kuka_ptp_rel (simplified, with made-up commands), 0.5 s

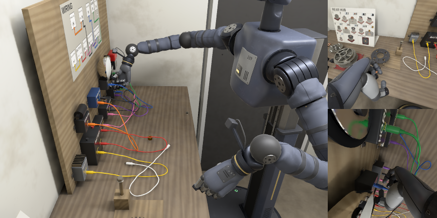R joints 56 63 -61 71 104 -56 120, 640 -403 172, 61 74 -29, -9 -30 -95, 11, tips 17 29 106, 17 65 108, 7 43 74, -10 41 66, -21 39 60. L joints -22 42 35 130 64 -81 41, 382 359 191, 4 -53 -84, -92 -34 17, 10, tips 18 -29 107, 17 -65 108, 7 -43 74, -10 -40 66, -21 -39 59. Torso joints 754. Base. Camera 621 894 781, -17 -84 -51, -98 19 1

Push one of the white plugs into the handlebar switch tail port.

R: PTP_REL {A1 -0.92, A2 7.55, A3 0.64, A4 10.86, A5 0.07, A6 -3.46, A7 1.78}
R: GRIP(11.0)
L: PTP_REL {A1 0.03, A2 0.01, A3 -0.02, A4 -0.20, A5 0.06, A6 0.06, A7 -0.14}
L: GRIP(10.2)
